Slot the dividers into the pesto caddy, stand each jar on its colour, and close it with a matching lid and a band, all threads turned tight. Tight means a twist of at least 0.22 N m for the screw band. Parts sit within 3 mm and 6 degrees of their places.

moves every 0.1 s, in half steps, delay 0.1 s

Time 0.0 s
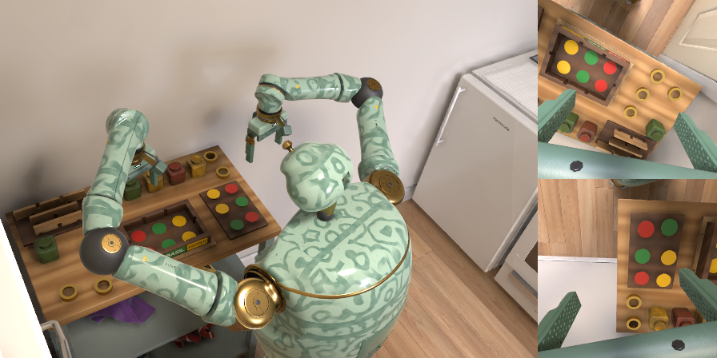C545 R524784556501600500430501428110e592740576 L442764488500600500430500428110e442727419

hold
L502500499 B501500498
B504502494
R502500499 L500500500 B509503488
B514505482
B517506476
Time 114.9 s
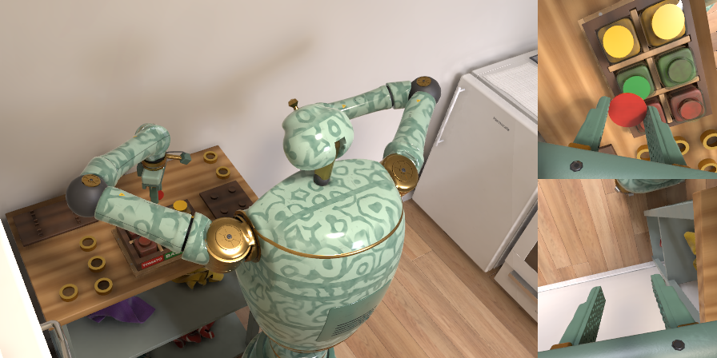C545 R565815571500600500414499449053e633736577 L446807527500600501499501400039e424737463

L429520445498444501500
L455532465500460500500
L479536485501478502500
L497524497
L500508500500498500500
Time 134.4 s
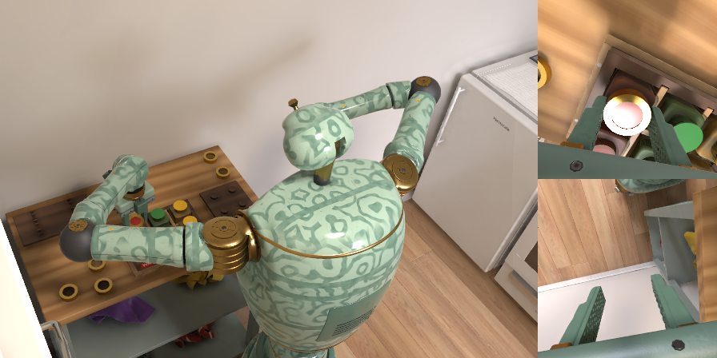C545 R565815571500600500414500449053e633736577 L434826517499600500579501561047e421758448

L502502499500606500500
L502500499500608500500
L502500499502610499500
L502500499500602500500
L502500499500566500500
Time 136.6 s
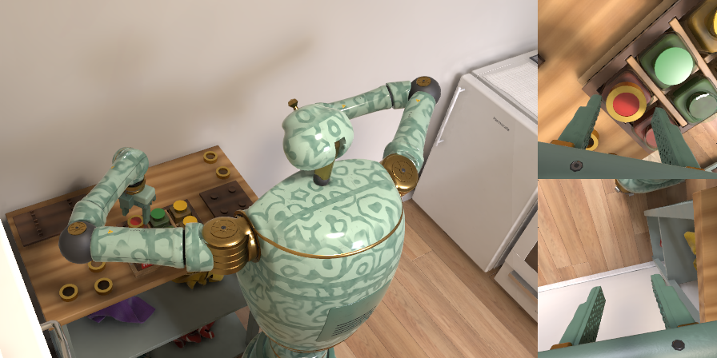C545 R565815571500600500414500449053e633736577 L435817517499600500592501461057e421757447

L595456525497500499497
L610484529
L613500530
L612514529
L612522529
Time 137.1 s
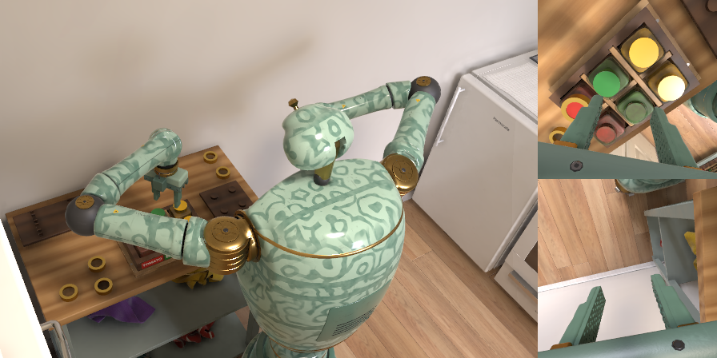C545 R565815571500600500414500449053e633736577 L459807524499600500592501461054e423751463

L612528529
L610530529
L608534528
L606540529
L606544529
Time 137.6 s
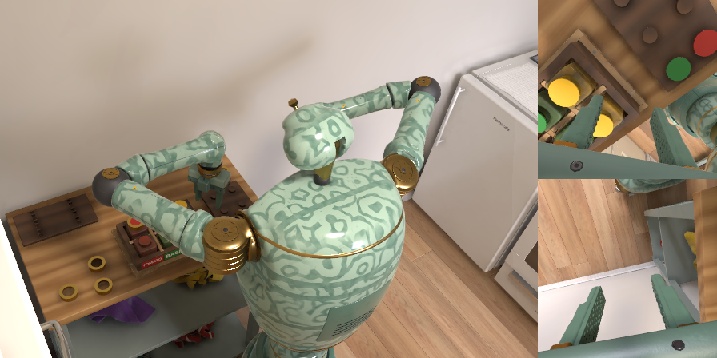C545 R565815571500600500414500449053e633735577 L487814532499600500592501461054e433754487

L604544530
L599546528
L586548524
L561544515
L534534509
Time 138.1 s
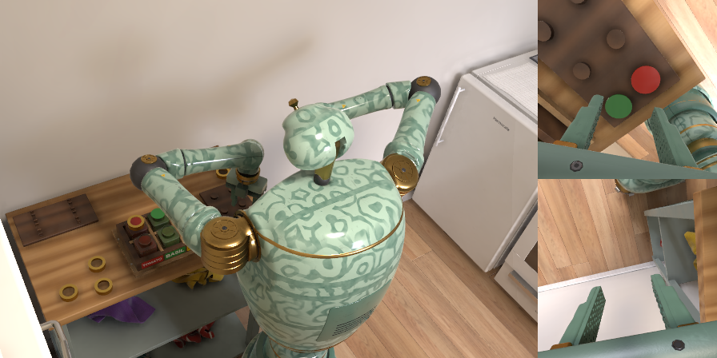C545 R565815571500600500414500449053e633735577 L513826539499600499592501461054e451762506

L513520505
hold
hold
hold
hold
L500514500
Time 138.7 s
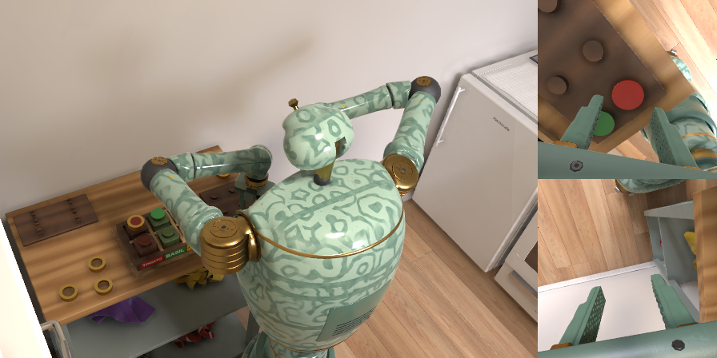C545 R565815571500600500414500449053e633736577 L518831541499600500592501461054e455766509

L501528502
L502534504
L502528504
L500520500
L500512500502500499500
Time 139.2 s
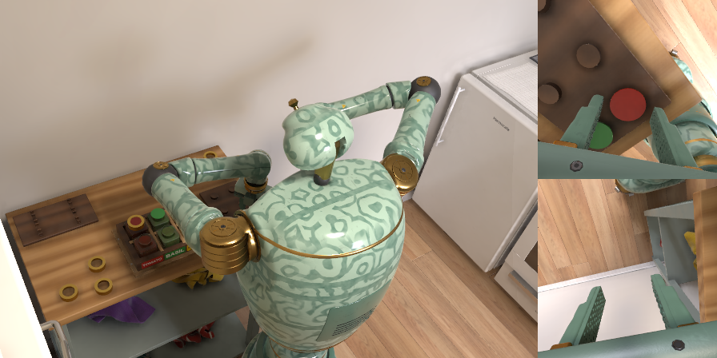C545 R565815571500600500414500449053e633736577 L518837542499600500592501461054e456770508

hold
hold
hold
L499500498500500500460
L499500498500500500460
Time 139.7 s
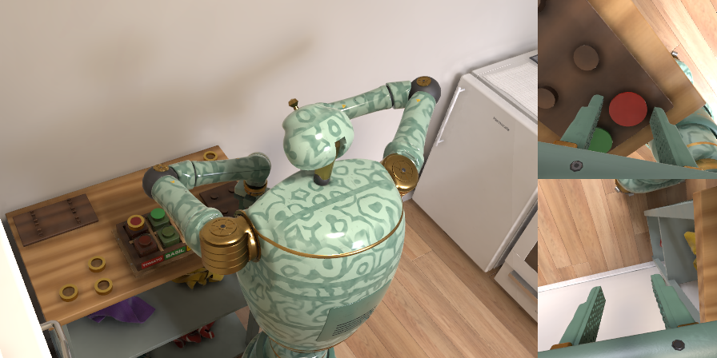C545 R565815571500600500414500449053e633736577 L518839542500600500592501461054e456772508

L500500500500500500460
L502500499500500500490
L502500499500500500490
L499500498500500500490
hold
L500500500
hold
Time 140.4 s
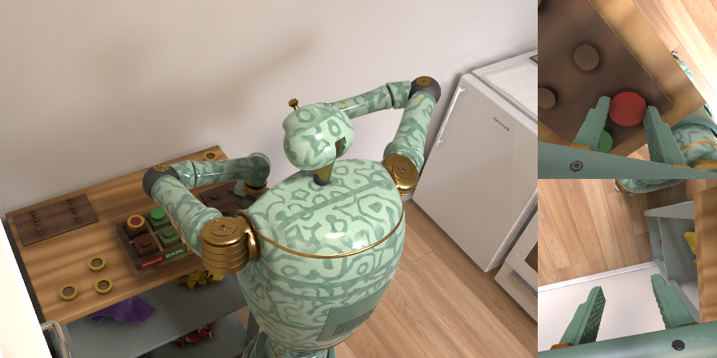C545 R565815571500600500414500449053e633736577 L518839542500600500592501461039e456772508

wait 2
L499476498
L497450497
L480428489
L458420477
L432426463
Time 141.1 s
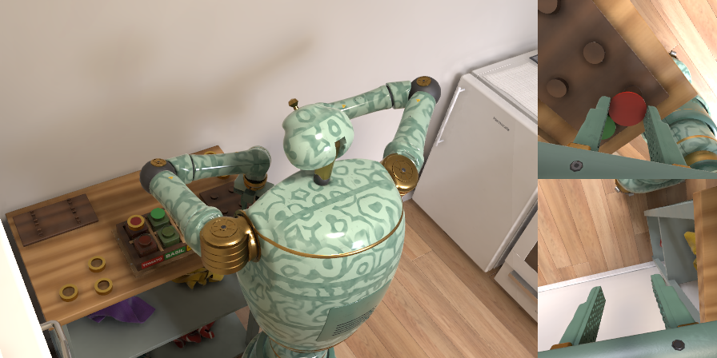C545 R565815571500600500414499449053e633736577 L516830541500600501592501461039e453765508

L416438455498500501500
L407452450
L404458447
L401466446
L399470445
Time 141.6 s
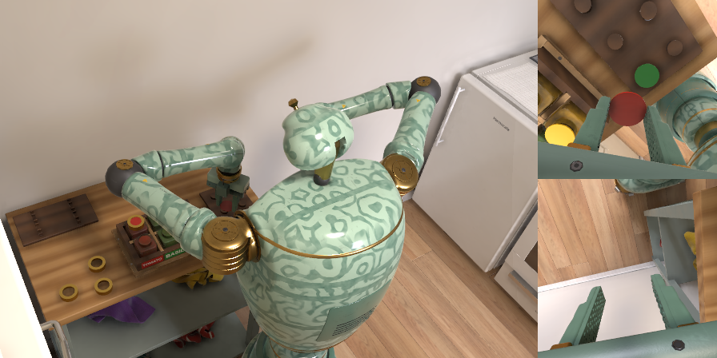C545 R565815571500600500414499449053e633736577 L496815530500600501592501461039e435754491

L397476446
L398478448
L397482446
L395486447
L394494445
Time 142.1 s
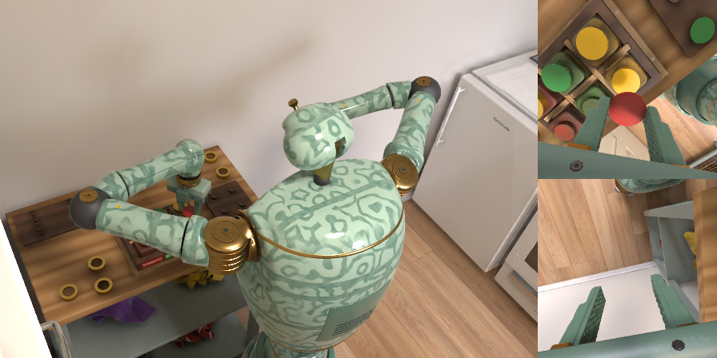C545 R565815571500600500414499449053e633736577 L470809516500600501592500461039e422751462

L397500446
L405510451
L419520458501500502500
L450532474
L477536488
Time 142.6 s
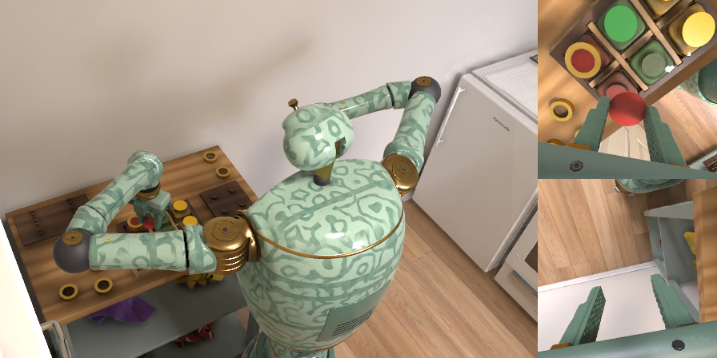C545 R565815571500600500414499449053e633736577 L445810503500600500592500461039e421753435

L495524498
hold
L502500499
hold
L502502499
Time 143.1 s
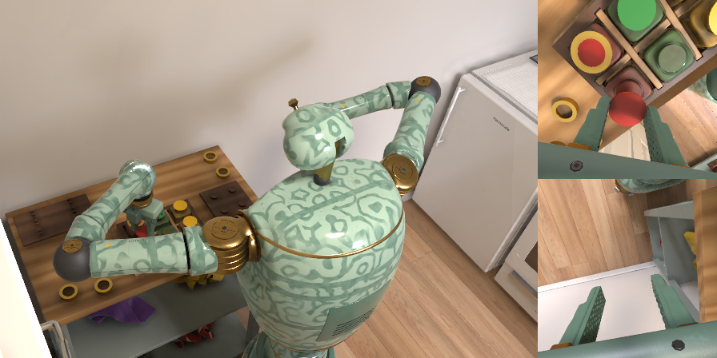C545 R565815571500600500414500449053e633736577 L442815501499600500592501461039e422755432

L502514499494500502500
L502528499489500505500
L503532501487500505500
L503530501491500504500
L502522499494500502500
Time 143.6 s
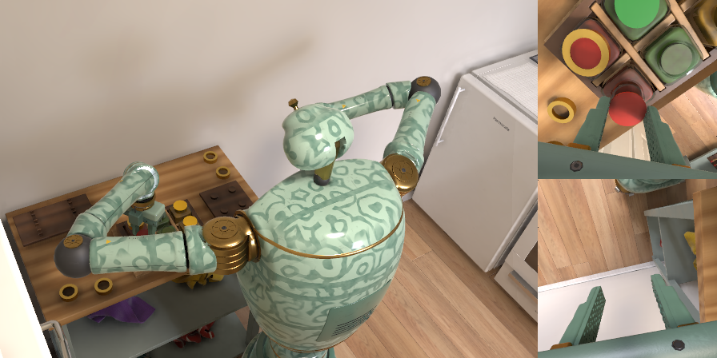C545 R565815571500600500414500449053e633736577 L443820501497600494592500461039e421757437

L501514497
L500506500502500499500
L501502502506500498500
L501502502511500495500
L500502500513500495500
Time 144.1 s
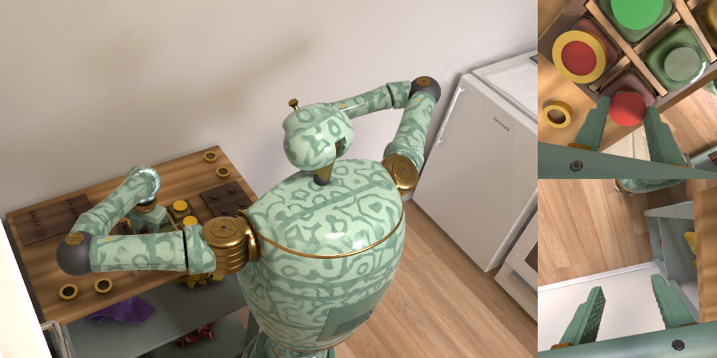C545 R565815571500600500414500449053e633735577 L443823502497600493592500461039e421758438

L499502498509500496500
hold
hold
L500502500500500500511
hold
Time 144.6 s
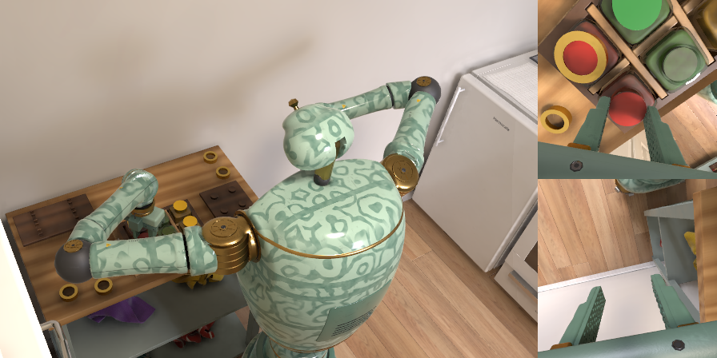C545 R565815571500600500414500449053e633736577 L443823502499600500592501461039e422758434

hold
hold
L502498499
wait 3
L504480500
L513462505
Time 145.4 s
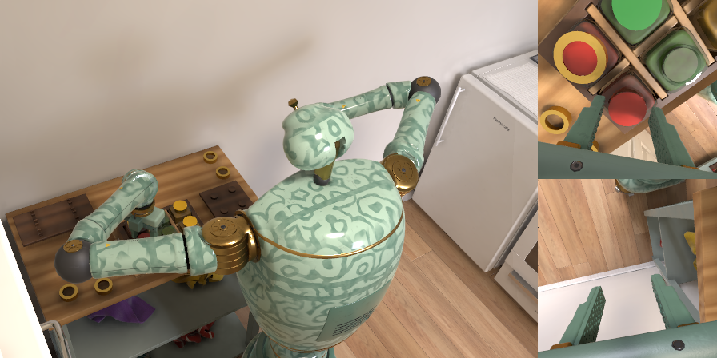C545 R565815571500600500414500449053e633736577 L443824502499600500592501461050e422758434

L540458518e495480535
L570468531
L591482542
L603494548499500498503
L605504549
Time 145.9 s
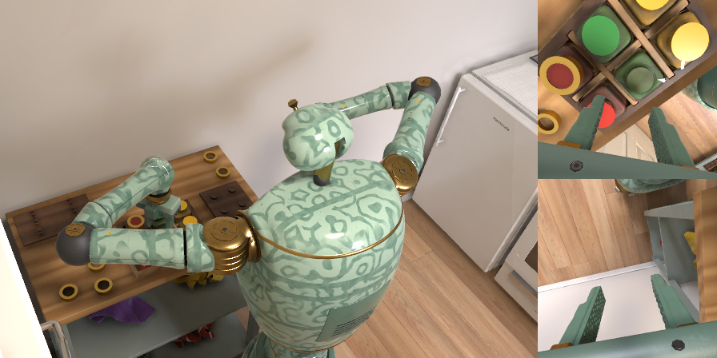C545 R565815571500600500414500449053e633736577 L455816508499600500592501461050e421755446

L605508549
L605512547
L605516547
L603522548
L603528548
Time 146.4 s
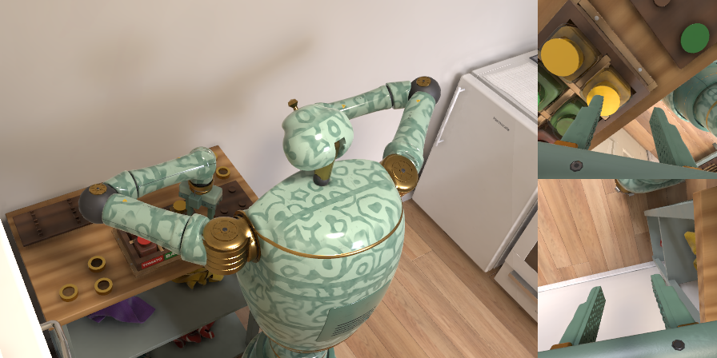C545 R565815571500600500414500449053e633736577 L482818521499600500592501461053e427756476

L597536546
L587542541
L560544529
L532540515
L510526504
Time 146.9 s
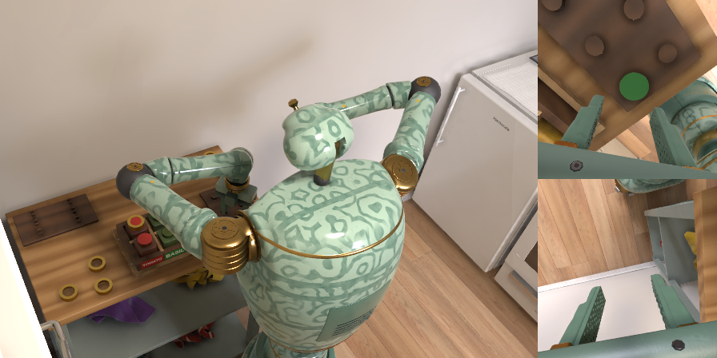C545 R565815571500600500414500449053e633736577 L505828532499600500592501461053e443763499

hold
hold
L500500500
L500502500
L500514500
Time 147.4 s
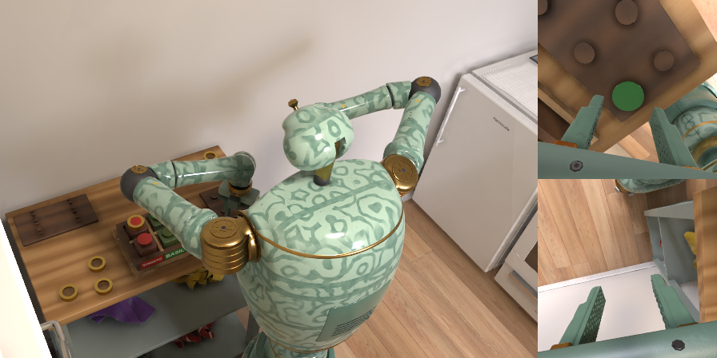C545 R565815571500600500414500449053e633736577 L507831533500600500592501461053e444766500

L503528501
L502534499
L500530500
L500520500
L500512500
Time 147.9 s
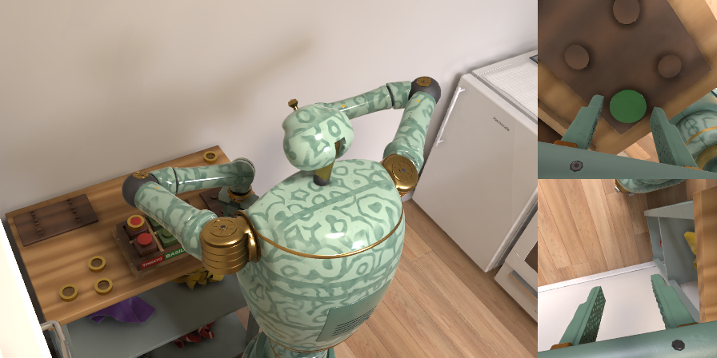C545 R565815571500600500414500449053e633736577 L507838533499600500592500461053e445770499

hold
L499502498
hold
L502500499500500500460
L502500499500500500460
L500498500500500500460
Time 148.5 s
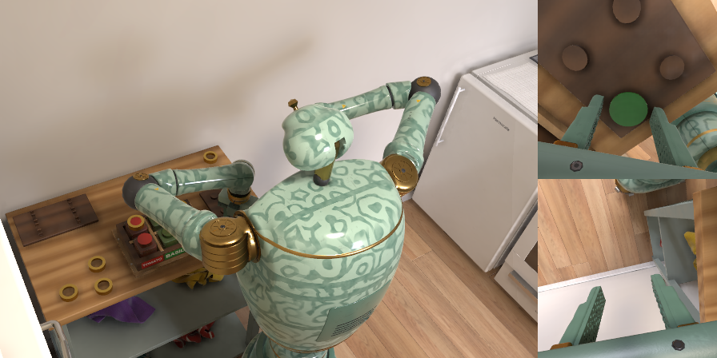C545 R565815571500600500414500449053e633736577 L507839533499600500592501461045e445772499

L499498498500500500490
L500500500500500500490
L500500500500500500490
hold
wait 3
L499478498
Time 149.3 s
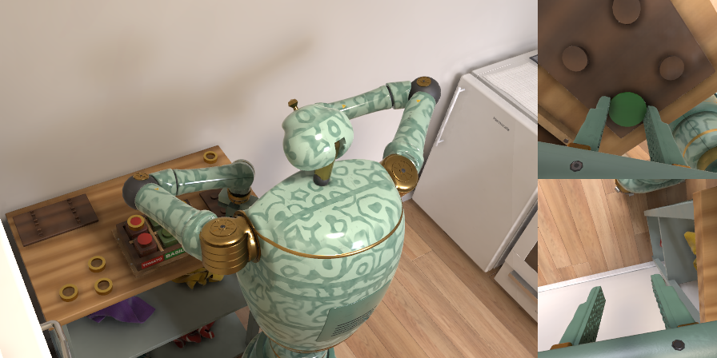C545 R565815571500600500414500449053e633736577 L507839533500600500592500461039e445771499

L494456496
L477436488
L456428479
L437428470
L424438465
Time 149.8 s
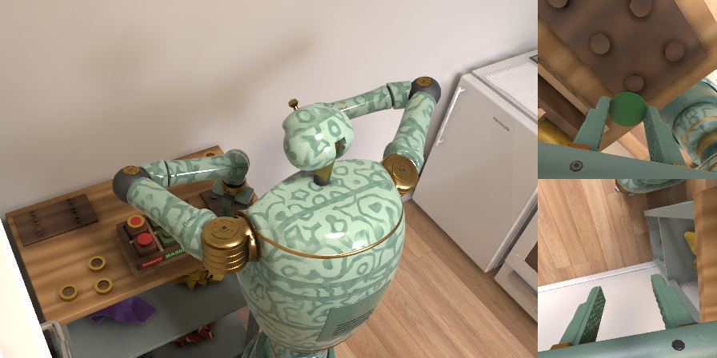C545 R565815571500600500414499449053e633736577 L500826530500600501592501461039e440763496

L415450462
L409458460
L408464457
L406470457
L406478457
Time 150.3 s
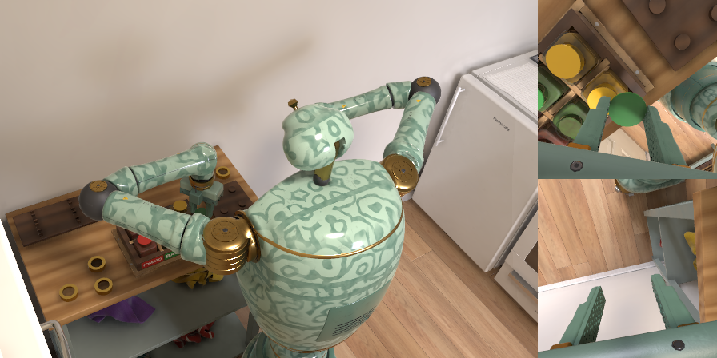C545 R565815571500600500414499449053e633736577 L478814520500600501592500461039e426754474

L409484458
L420492464501500502500
L438504472
L465518484
L486524493
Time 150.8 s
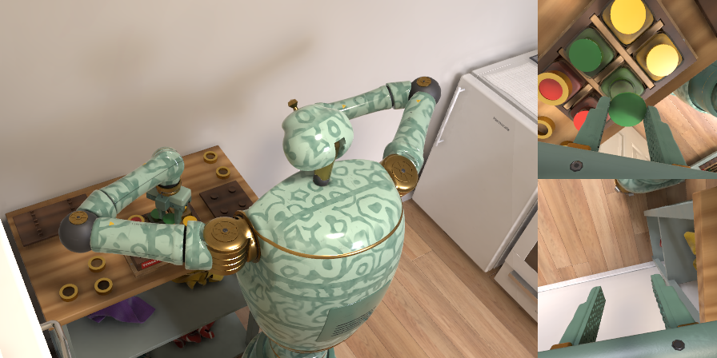C545 R565815571500600500414499449053e633736577 L458812511500600501592500461039e421753451

L497518499
hold
hold
hold
L500514500494500502500
L499528503489500505500
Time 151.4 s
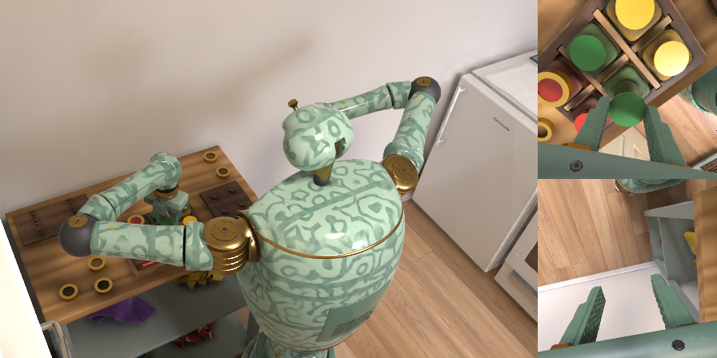C545 R565815571500600500414500449053e633736577 L458815510499600500592501461039e421755449

L499534503487500505500
L501528502491500504500
L501522497494500502500
L501514497
L501506502502500499500
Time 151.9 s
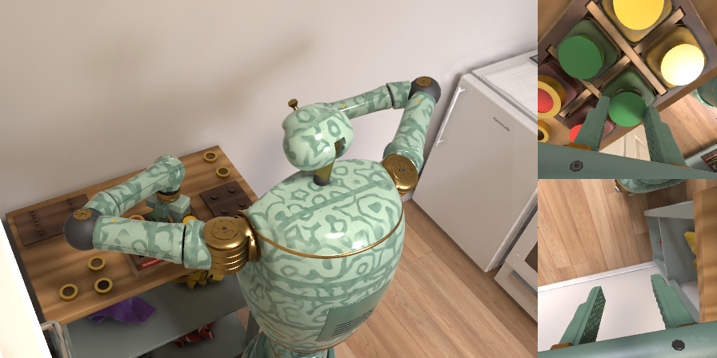C545 R565815571500600500414500449053e633736577 L457822511496600492592500461039e421758455

L502502504506500498500
L501502502511500495500
L502502499513500495500
L499502498509500496500
hold
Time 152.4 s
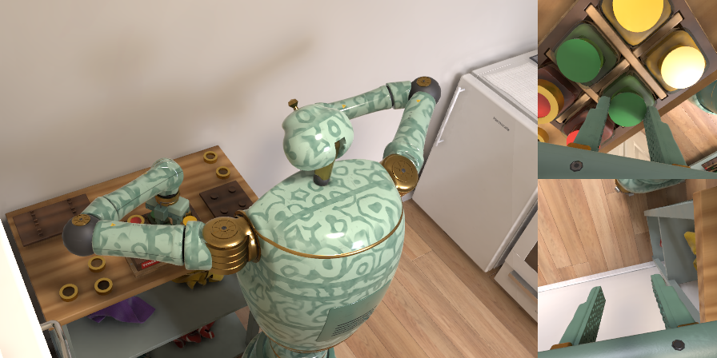C545 R565815571500600500414500449053e633736577 L458823511499600498592501461039e421759452

hold
hold
L502502499500500500511
hold
hold
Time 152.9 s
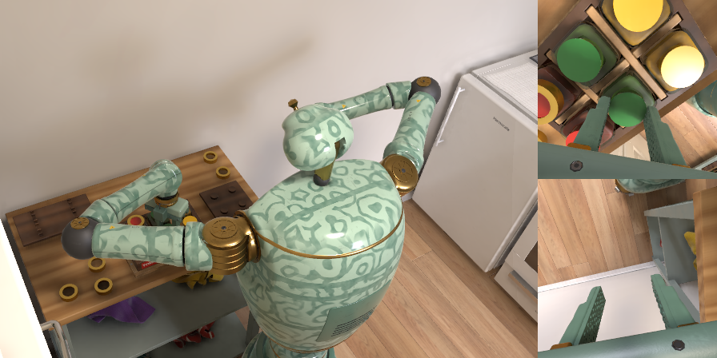C545 R565815571500600500414500449053e633736577 L458823511499600499592500461044e421759451

L500498500
hold
L499498498
hold
hold
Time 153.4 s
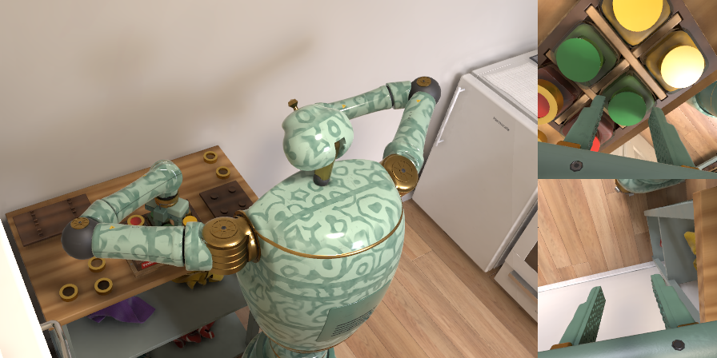C545 R565815571500600500414500449053e633736577 L458824511499600500592501461050e421760451

hold
L500480500
L500462500
L502454499
L502460499502500499500
L500476500
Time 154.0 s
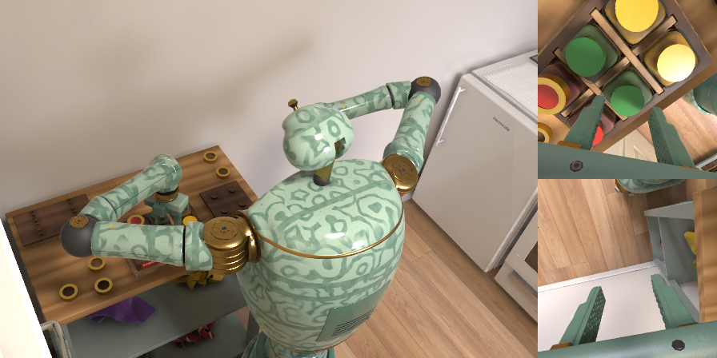C545 R565815571500600500414500449053e633736577 L458818511499600500592501461050e421757450

hold
hold
hold
B500499504
B499497517
B498494536
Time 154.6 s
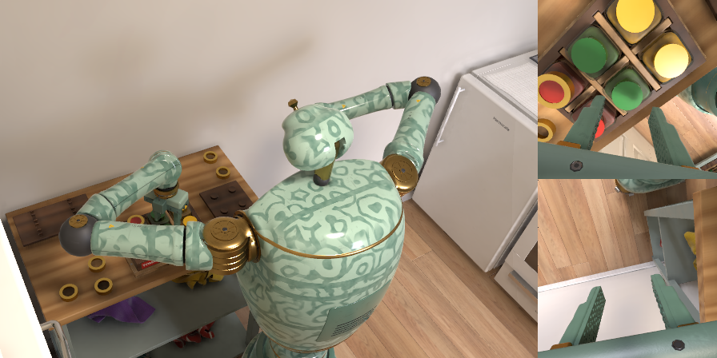C545 R564815571500600500414500449053e633736577 L458815511500600501592501461050e421755449

B498491553
L501498497 B498490562
B498489566
B498490562
B498491553
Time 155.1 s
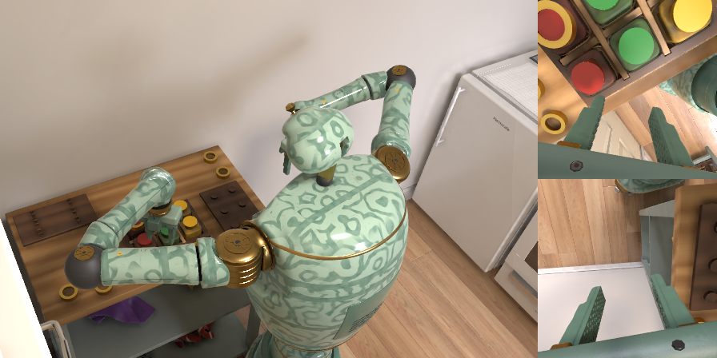C545 R549815572500600500425500434053e615736590 L455815493500600500598501478050e430755426

B498494537
B499497519
hold
hold
hold
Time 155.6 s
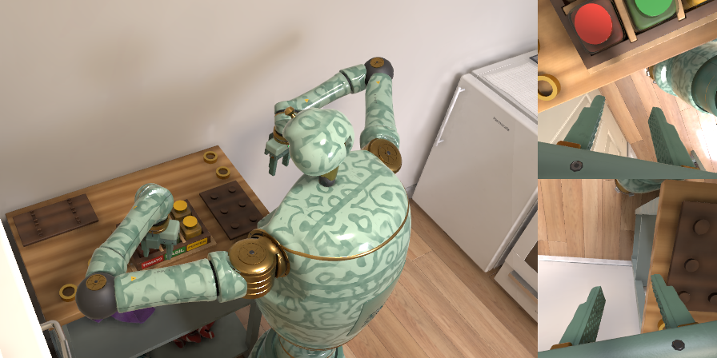C545 R539815571500600500433500426053e602736597 L455815482499600501599501490050e438755412

hold
L495502498500474500500
L488504497500444500504
L478506494500426500500
L473508492499418498503
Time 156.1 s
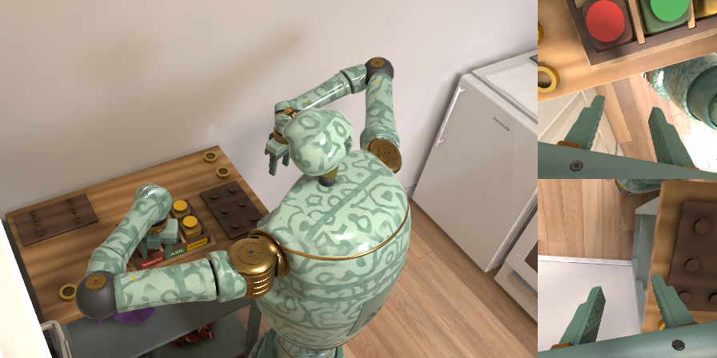C545 R539815571500600500433500426053e603736597 L453815482499600500600501508053e438755411

L466512493499410498500
L461514490500404500503
L457516490500398500500
L454516489500394500500
L454516489499390498500
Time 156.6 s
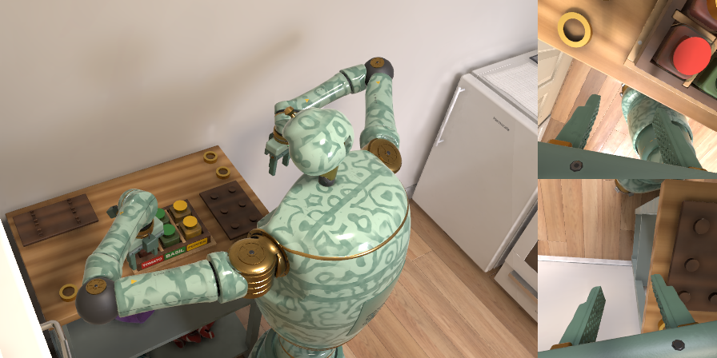C545 R539815571500600500433500426053e603736597 L444818479500600500561500579059e439755408

L454518489499388498500e502494490
L453518487500388500500e502492495
L451518488498388501503
L454518489500388500500
L455520491500390500500
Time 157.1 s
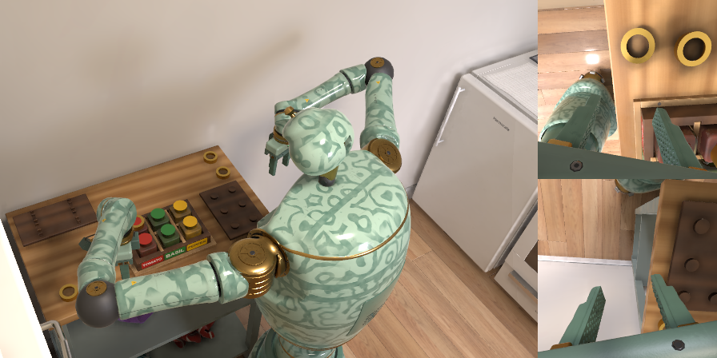C545 R539815571500600500433500426053e603736597 L432823476500600500466500594062e439754406

L456520488500396500500
L459520489499400498500
L464520491500406500500
L469520494500412500500
L478518494500420500500e498496505
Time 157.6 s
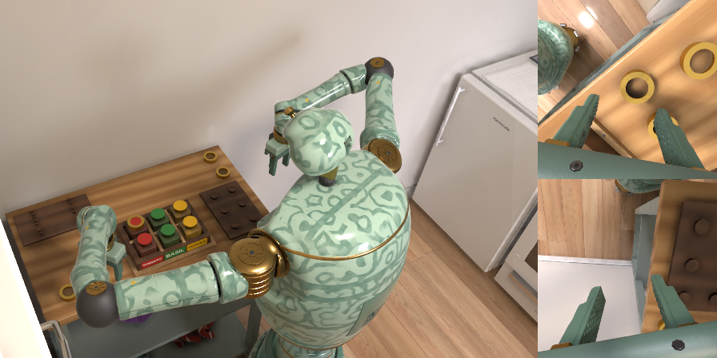C545 R539815571500600500433500426053e603736597 L421829474500600500404500529062e439755407

L485516495500430500500
L490514498500456500500
L497512499500482500500
L500508500500496500500
hold
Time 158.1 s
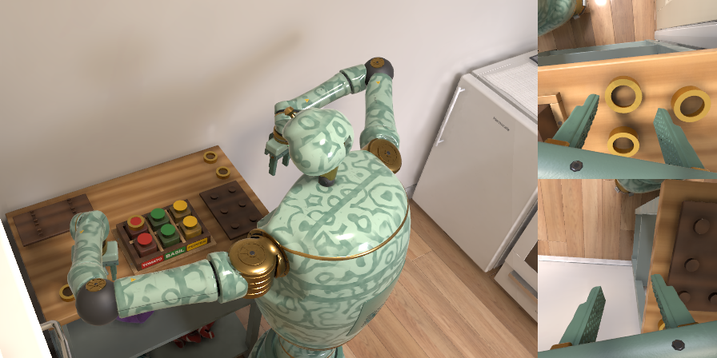C545 R539815571500600500433500426053e603736597 L417833473500600500402500480062e439755408

hold
hold
L504516500
L509534501
L509540501
